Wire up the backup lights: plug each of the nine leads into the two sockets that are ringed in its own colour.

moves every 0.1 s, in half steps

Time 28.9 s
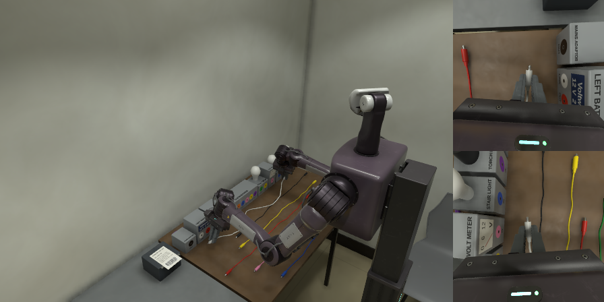C528 R575762663516591537588504453010e641725593 L480770545472594479435498576010e542726484

R426436410516460499500 L502484499504546502500
R425440408515458502500 L502492499503546501500
R423446406514456503500e490504492 L502494499504546502500
R421452403513456506500 L502494499504546502500
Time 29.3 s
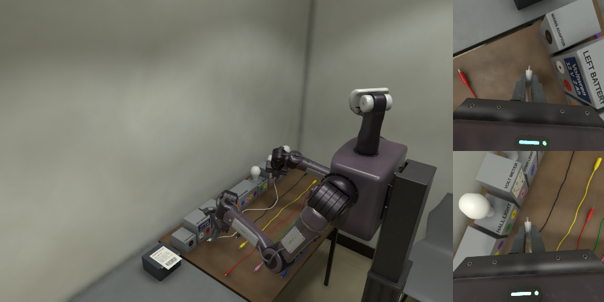C528 R558750643500586551598509485010e642726591 L480768545466594493466494594010e544728478

R418462398508456509500 L504496500503546501500
R416474395503454508500 L504494500503546501500
R415488393500452507500 L504496500504546500500
R415502390496452509500 L506496501504546500500e491498482
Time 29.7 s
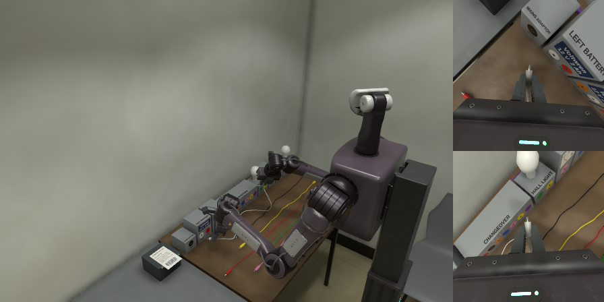C528 R539746620477584549597515520010e637727588 L481768545466594508502492600010e545729473

R418520391493452507500 L507494500504546500500
R421534391488450503500 L507494500504546500500
R424544392484452501500 L507494500504546500500e506504494
R427554393481454500500 L507494500503546498500e513508509
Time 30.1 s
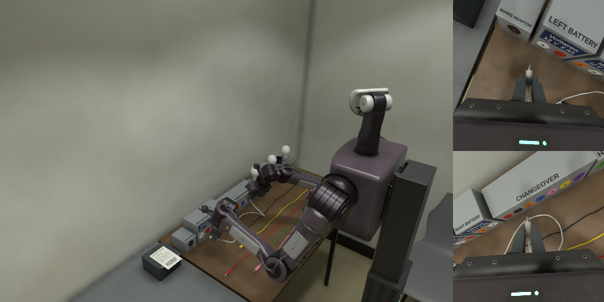C528 R521754596461587528583520552010e630730579 L482767545472593523537488592010e544729470

R429558396482452497500 L505500504503544498500
R431560407483454496500e440490462 L498510508502540499500
R431564433486464497500 L486524516502532499500
R439568463489474498500 L478534521502520499500
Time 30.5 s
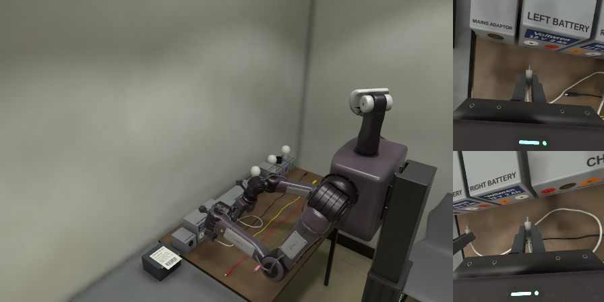C528 R505768578458591506564525573010e617728571 L481771548481593531560486578010e541728469

R458554494494486499500 L480530520
R477534512498496501500 L487520513
R493516512 L496508505501500502500
hold
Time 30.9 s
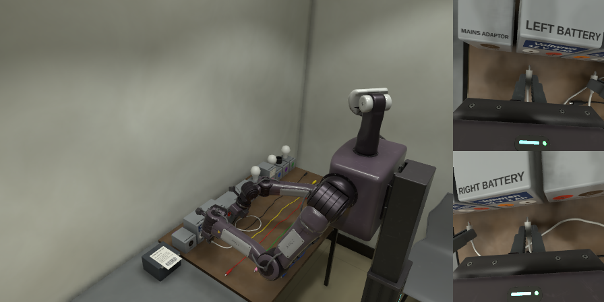C528 R500775579458591502560527575010e611725573 L477775551481593532562486577010e538726468

R504498502
hold
hold
hold
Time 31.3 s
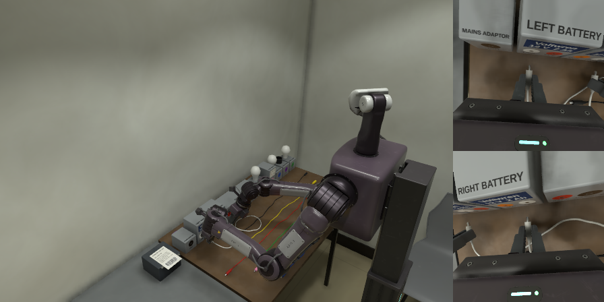C528 R500775579458591502561526575010e612725573 L477775551481593532562486577010e538726468

R502498503 L504496502
L505496504
R504498502
hold
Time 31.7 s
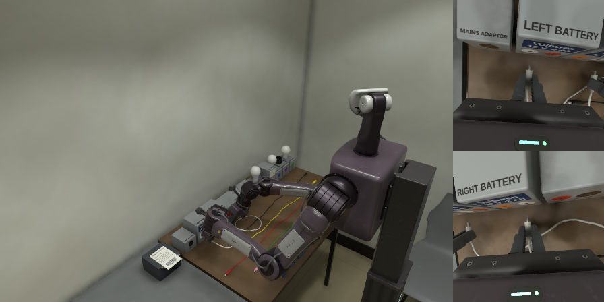C528 R500775579458591502561526575010e612725573 L478775551481593532562486577010e538726469

hold
hold
R494496506 L493496504
R487494513 L487496509
R485494514 L484496512
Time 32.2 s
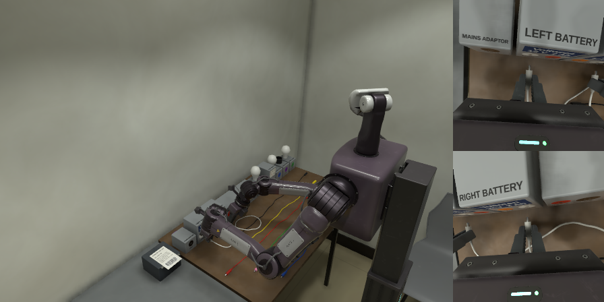C528 R498775581458591502561526575010e610724574 L476775552481593532562486577010e537725470

R488496515 L484498512
R490496514 L488496510
R490498511 L489496509
R487496513 L487496513
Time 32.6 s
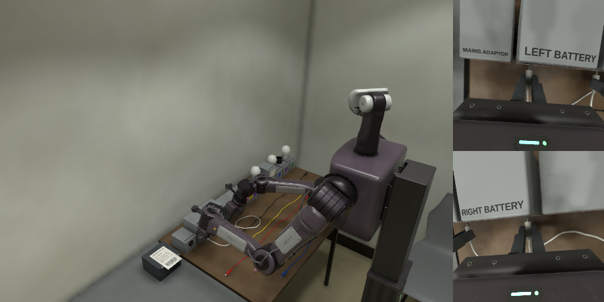C528 R495775583458591502561526575010e607722575 L472774555481593532562486577010e534723472

R482494516501500502500 L483494514501500502500
R477492520503502505500 L479492518502500503500
R473490524 L474490522503498505500
R475490521 L475490521
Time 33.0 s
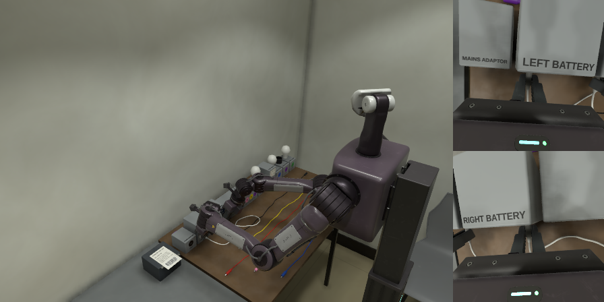C528 R493774585459591502561525575010e603719575 L471775556482593531563487577010e532721475

R480490517503502508500 L481490515
R489494509502502506500 L488492508
R498496501 L498494501505498504500
R503498498500500504500 L503494498501498502500
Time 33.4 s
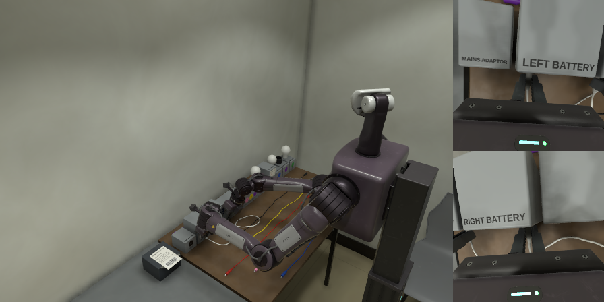C528 R493774585458591502561526575010e604719575 L471775556482593532562486577010e533722475

R507500496499500503500 L505496497
L505496497
hold
hold
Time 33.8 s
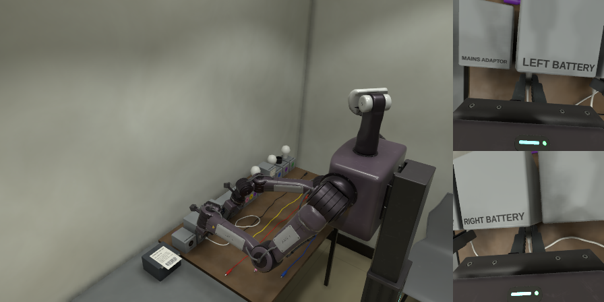C528 R493774585457590502561527575010e605720575 L471775556481593531562487577010e533723474

R504498500500500500512 L503496501500500500512
R501498502
hold
hold
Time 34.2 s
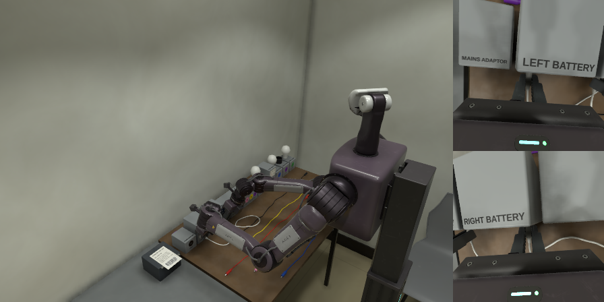C528 R493774585457590502561527575011e605720575 L471775556481593531562486577016e533723474

R503496501
R506492501 L503494498
R514474500 L506482494
R528456503500502500500 L510466489
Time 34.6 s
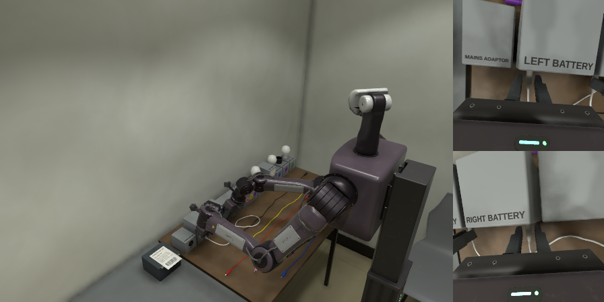C528 R494772585457590502560527575022e606721575 L471773555481593531562486577022e534723474

R554450525502512499500 L517450482500492500500
R580456551504526495500 L524444478498480501500
R598474575504536495500 L523462480497466502500e536518522
R604490588504542495500 L523484483497456502500e549524516
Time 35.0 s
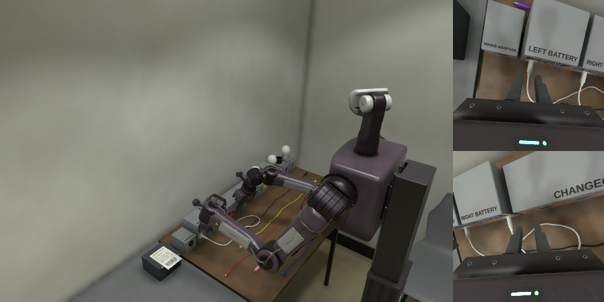C528 R507763592460591509570524567022e617728573 L474764551477593529554487583022e539726477

R605498594505546492500 L524496485496452500500
R605498594505546492500 L523498483496450500500
R604500592505546492500 L521498484496450500500
R603500593504546491500 L521498484496452500500
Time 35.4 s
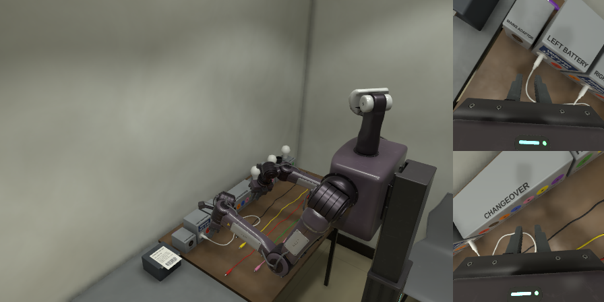C528 R533763615472592526592518536022e631732575 L479763547468594514514491599022e547730477

R601502595502546492500 L520500487494452502500
R599504596502546492500 L519504488496452500500
R598504597502546492500 L517504489496452500500
R596504598502546492500 L517504489496452500500
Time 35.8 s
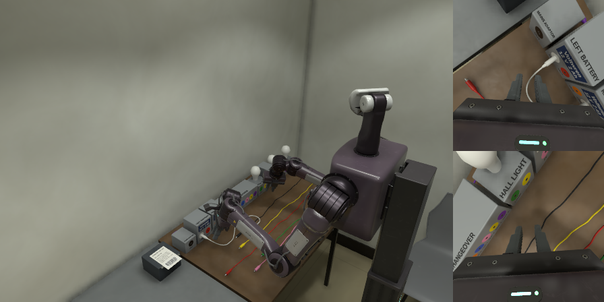C528 R555764637489593534599512501022e639732578 L483764545465594497477494597022e548730476

R593506597499546491500 L517506489497452499500
R593506597499544491500 L517508489496452498500
R593506597499544491500 L516508492496452498500
R589506595499544491500 L516508492496456498500
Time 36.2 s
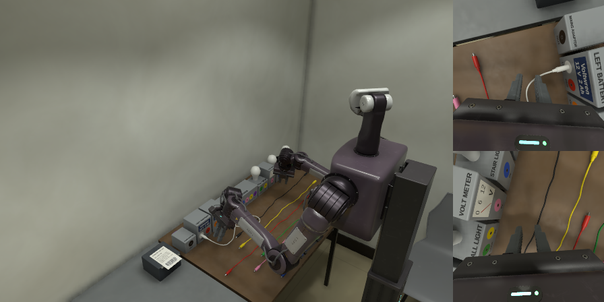C528 R576765659507594533594505467022e642729585 L486766543470594482443498582022e548730479

R579504587498542494500 L515506493499462498500
R570504576498536494500 L510506494499468498500
R553502554500526496500 L508504495499476498500
R533500533499518498500 L505502497499484498500
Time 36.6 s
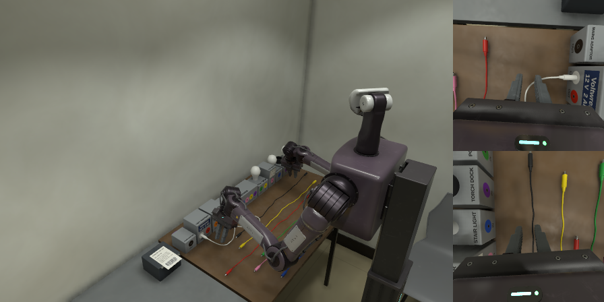C528 R591767676519594528582500443022e642725594 L489767542477594474424500565022e547729481

R516498514 L502500496
R506498501
R501498497502500499500
L501498497
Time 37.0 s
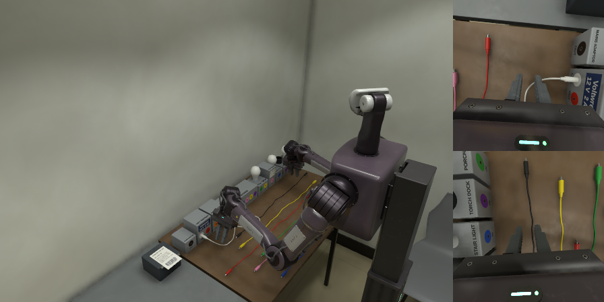C528 R593767678521594527580500439022e642724595 L489767542479594473422500563022e547729482

hold
hold
hold
R498496494 L500500496
hold
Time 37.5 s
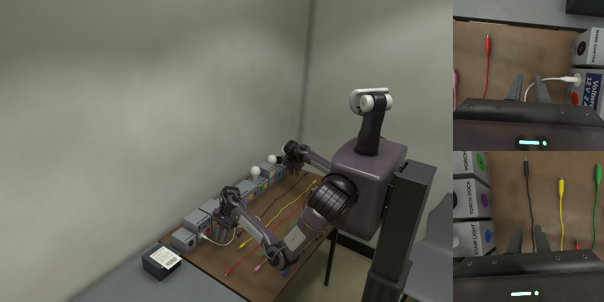C528 R593767678521594527580500439022e642724595 L489767542479594473422500563022e547729481

hold
R500498496 L500498496
hold
hold
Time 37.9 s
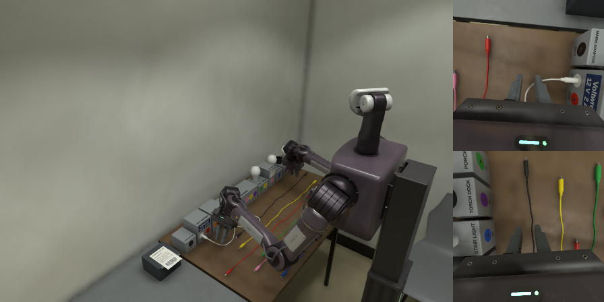C528 R593767677521594527580500439022e642724595 L489767542479594473422500563022e547729481

B500497500
B500488500
B500474500
B501462499
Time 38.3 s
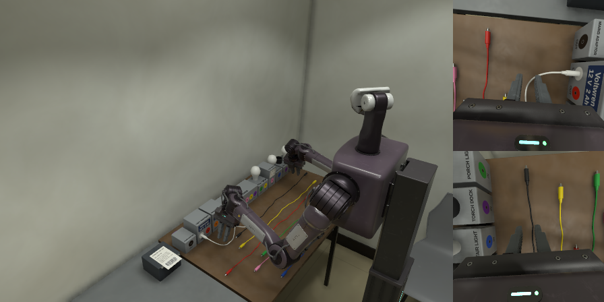C528 R597766682521594528580500440022e645724599 L493768546479594474422500563022e551729485

B501454499
B500451499
B500452500
B501459500
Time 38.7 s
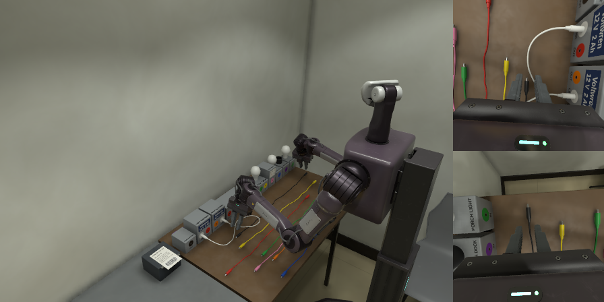C528 R612767701521594527579500439022e659724616 L507767565478594473423500563022e564729502

B501470500
B500484499
hold
hold
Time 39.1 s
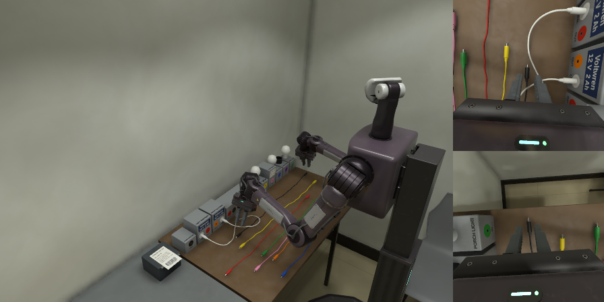C528 R615767705521594527579500439022e664724623 L511767570478594473423500563022e569729509

hold
hold
hold
hold
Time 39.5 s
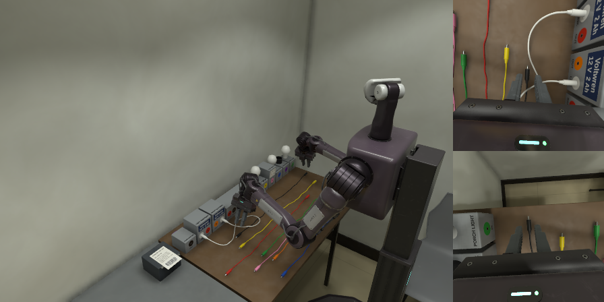C528 R615767705521594527579500439022e664724622 L511767570478594473423500563022e569729509

hold
hold
hold
hold
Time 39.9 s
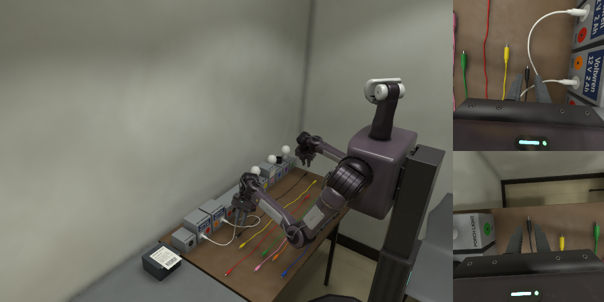C528 R615767705521594527579500439022e664724622 L511767569478594473423500563022e569729509

R502510499500500500496 L496514491500496500494
R502526499 L494532483500492500500
R501540497 L496540486500494500500
R500548496 L500540496501496502500
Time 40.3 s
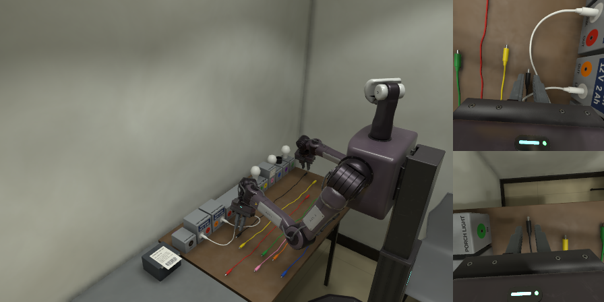C528 R615774705521594527579500439022e664724622 L510774568479594472420500560016e568729507

R501546497 L503538501
R501538497 L504536502
R501528497 L505532504
R501520497 L505526504
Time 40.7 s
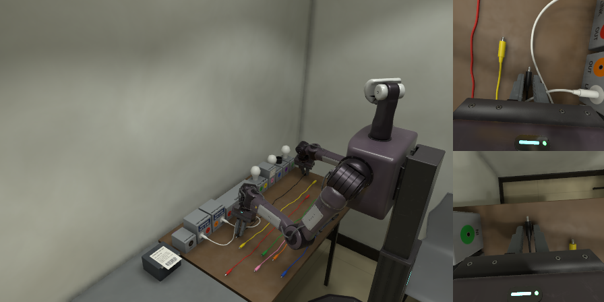C528 R615783705521594527579500439018e664724622 L511782569479594472420500560016e567729506

R501510497 L503514501
hold
hold
R501500497500500500482 L502502499502500499484
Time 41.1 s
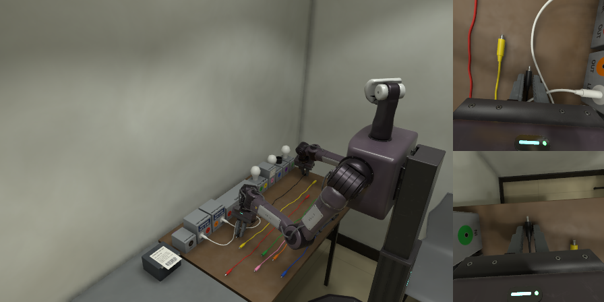C528 R615783705521594527579500439018e664724622 L511783569479594472420500560016e567728506

hold
hold
hold
L499502498500500500500
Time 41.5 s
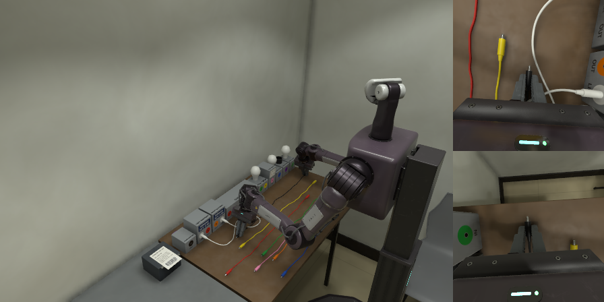C528 R615783705521594527579500439011e664724622 L511783569480594473420500559010e567729506

hold
hold
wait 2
R497476492 L496490491
R490448485500496500500 L489476483
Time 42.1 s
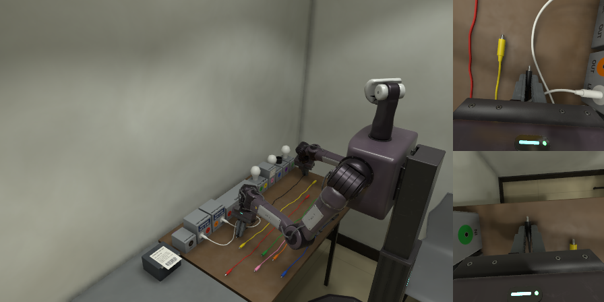C528 R615782705521594527579500439010e664724622 L511783568480594472420500560010e567729506

R473420465504488500500 L481458474500506500500
R456408443509482499500 L475448464500512500500
R441412426514474500500 L469450458500524500500
R428424418517468501500 L464460459500536500500
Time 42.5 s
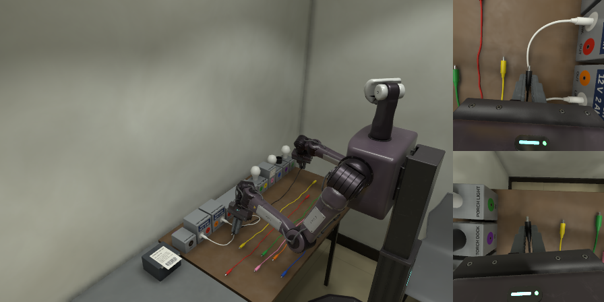C528 R606763694516592536587504451010e667727618 L505773562477594475426500568010e568730503

R422430412518464503500 L467474467500542500500
R421434410518462503500 L471486473500544500500
R420438409518464505500 L473494477500544500500
R417440408514464507500e483498504 L473494477500544500500
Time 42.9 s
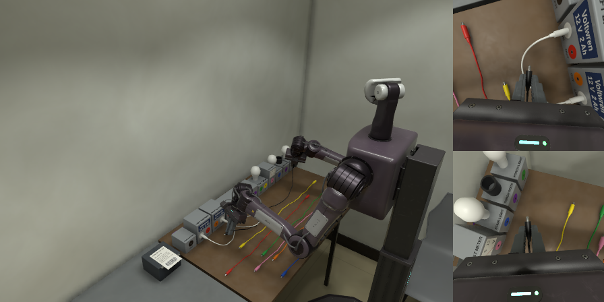C528 R588749674502586552597511478010e670726619 L498769556470594484453500588010e569731497

R415450405511460510500e474500500 L475494476500544500500
R412460400509460511500e471500499 L474494474500544500500
R409474395505460511500 L471494473500544500500
R408488393500458512500 L470494472500544500500e489496490
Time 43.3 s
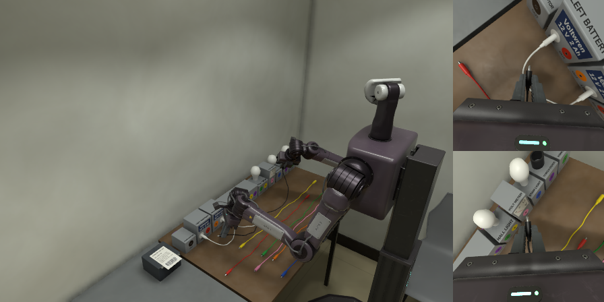C528 R568740652480581555598519509010e664726619 L491768550466594495486500599010e570731494

R409506392495456510500 L472494471500544500500e485494491
R411520391490456511500 L471494469500544500500e483494492
R415534390487456509500 L468494466500544500500
R419546393483454504500 L467494464500544500500
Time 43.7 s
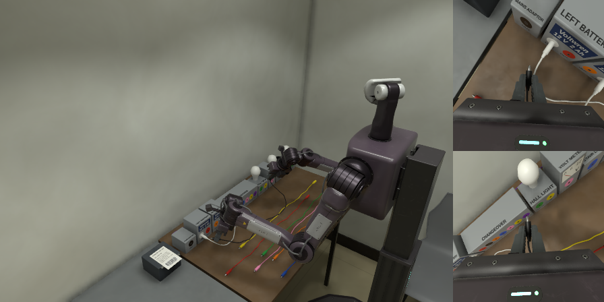C528 R548744628458582539588527539010e656729612 L484767543466594507520500598010e567730492

R422558393481454503500 L467494464500544500500e476488492
R424564397479456501500 L466496462500542500500e478490500
R426566400480456499500 L463504469500540500500e472486494
R428566406481458496500 L458512479498538501500e461478480
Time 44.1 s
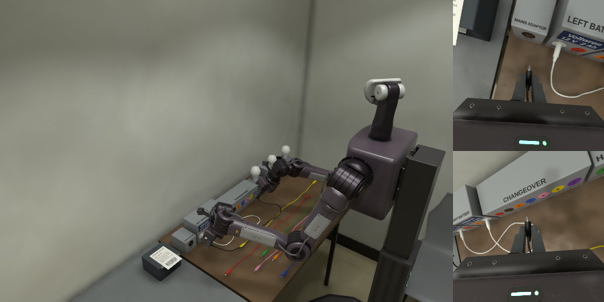C528 R530757605449585511570534562010e645730599 L476767536471594518551500586010e562727491

R431570433483466496500 L461524494498528501500
R437572462487476499500 L468530509500516500500
R457560492493486500500 L477526512
R477540512 L488516510
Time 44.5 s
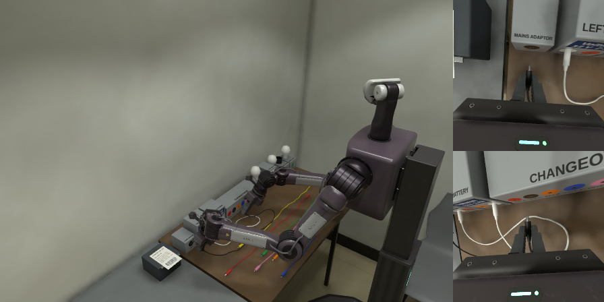C528 R516772595450587493558539572010e632725595 L467774536474594521563500578010e555723488

R491518513 L499506506
hold
hold
R504500502
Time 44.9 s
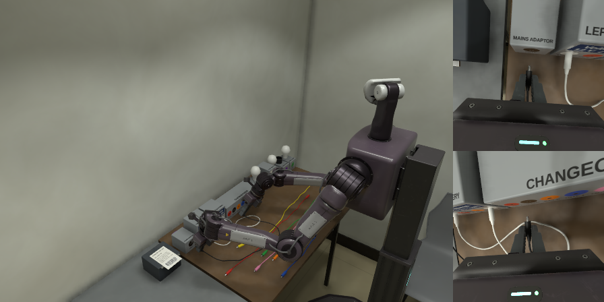C528 R514774596450586493558539572010e631724596 L467775537474594521563500578010e555723487

hold
hold
L504496502
R505500504 L505496504
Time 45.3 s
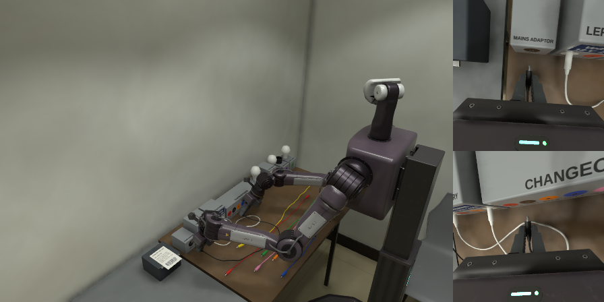C528 R514775597450586493558539571010e631724596 L467775537474594521563500578010e555723487

hold
hold
R501498502
R494496506 L494496506501500502500
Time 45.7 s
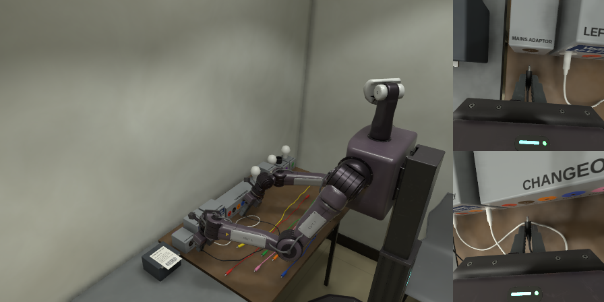C528 R515775597450587493558539571010e631724597 L467775537474594521563500578010e555723488

R489494512 L486494511
R486496516 L483494514
R488498515 L485496514
R489496512 L489496512
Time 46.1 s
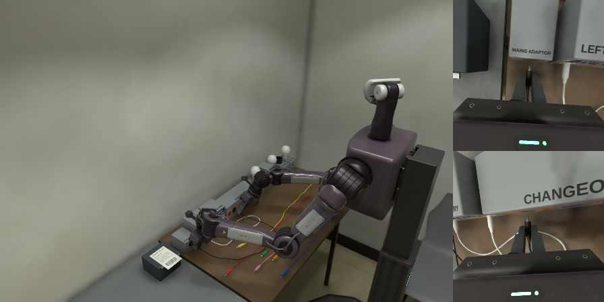C528 R511775600450587493558539571010e627722598 L463775540473594521563500578010e552721490

R490496511 L489496509
R487496513501500502500 L487494513501502502500
R484494515 L484494515
R479492518502502503500 L480492517502500503500
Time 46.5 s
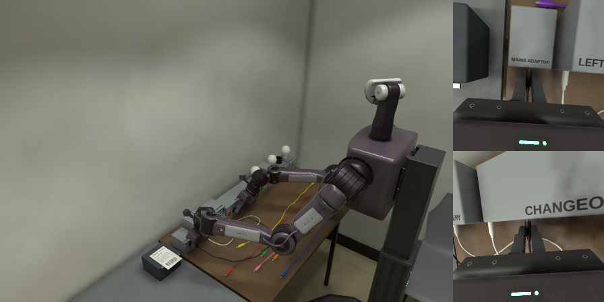C528 R509774602451587492558539572010e624719599 L461774542474594521563500577010e549718492

R474490522504502507500 L475490521504498507500
R479490518 L477488520
R479490516 L481488515
R488492510502502506500 L491490508503500505500
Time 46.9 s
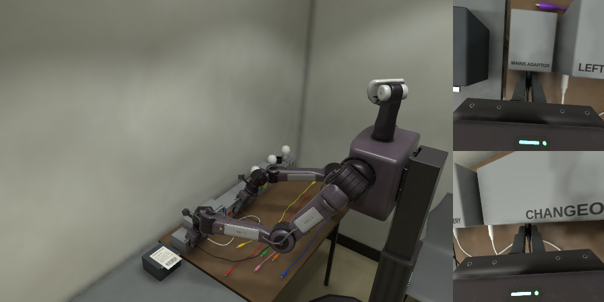C528 R508774603451587493558538572010e622718599 L460775543474594521563500578010e548717493

R497494502500500504500 L498492501502500503500
R502496499 L503494498
R505498497499500503500 L508496497501498502500
hold
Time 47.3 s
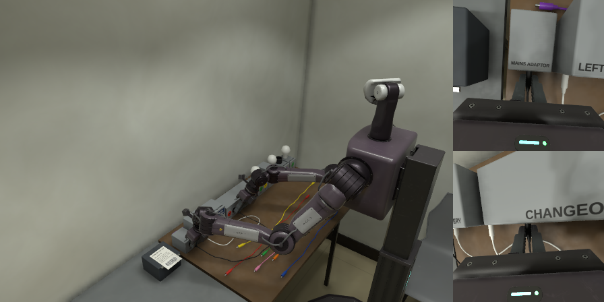C528 R508774603451587493558539572010e624719599 L460775543473594521563500577010e549719492

L506496498
R504498500
hold
hold
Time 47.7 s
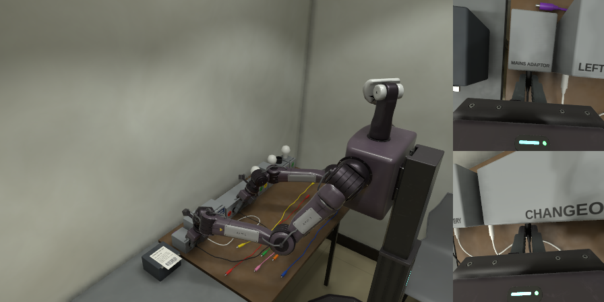C528 R508774603450587493558539572010e624720599 L460775543473594521563500578010e550719491

hold
R504498500500500500512 L504496500500500500512
R503498501 L504496500
L504496500
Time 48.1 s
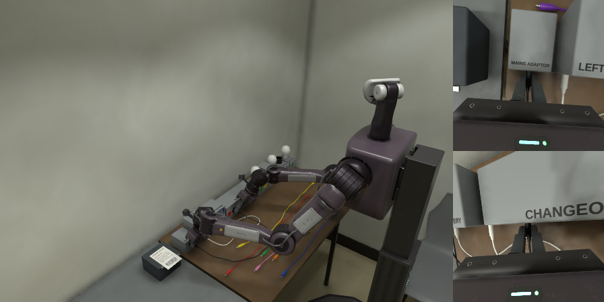C528 R508775603450586493558539572011e624720599 L460775543473594522563500578013e550719491

hold
R503496501 L503496501
R506492501 L503494501
R514474503e504502507 L508484497
